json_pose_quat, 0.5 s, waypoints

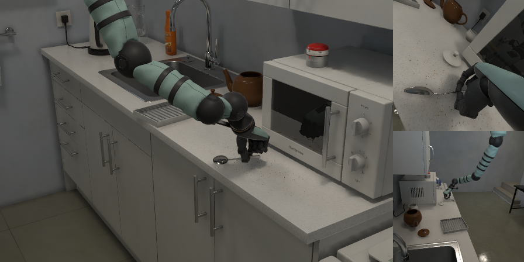R 270 369 13, 0 0 -100, -42 91 0, 0, tips 14 41 107, 21 51 108, 5 45 63, -12 43 56, -28 40 51. Base. Camera 1396 -469 686, -80 47 -38, 52 86 -2
{"arm": {"position": [0.270, 0.369, 0.013], "rotation": [0.001, -0.213, 0.977, -0.001], "gripper": 0.000, "thumb": [0.014, 0.041, 0.107], "index": [0.021, 0.051, 0.108], "middle": [0.005, 0.045, 0.063], "ring": [-0.012, 0.043, 0.056], "little": [-0.028, 0.040, 0.051]}, "base": [0.000, 0.000, 0.000]}

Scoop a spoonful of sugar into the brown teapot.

{"arm": {"position": [0.269, 0.368, 0.046], "thumb": [0.017, 0.050, 0.102], "index": [0.020, 0.043, 0.103], "little": [-0.027, 0.040, 0.051]}}
